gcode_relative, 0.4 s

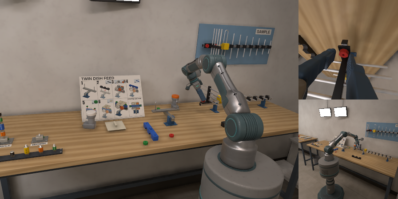R 546 -474 112, -35 -39 -85, 74 -67 0, 36. Base. Camera -312 943 631, 67 -67 -33, -69 -72 5

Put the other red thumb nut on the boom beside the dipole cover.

G91 G1 X-8.3 Y78.1 Z25.5 A-0.6 B0.4 C14.4 S39.7
